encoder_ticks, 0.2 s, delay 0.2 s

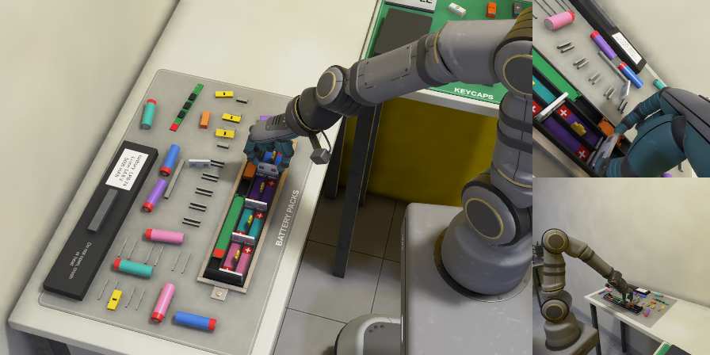R joints 45 0 19 137 55 13 -68, 408 -126 39, 0 1 -100, 98 -18 0, 19, tips 13 17 104, 13 60 105, 5 37 53. Torso joints 429. Base. Camera 339 671 1049, 5 -60 -80, -99 -11 1
2565,2046,2259,3607,2676,2194,1279,19,13,17,104,13,60,105,5,37,53,429,0,0,2048

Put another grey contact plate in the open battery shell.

2566,2061,2259,3610,2737,2185,1209,4,14,34,101,15,44,101,5,38,53,429,0,0,2048
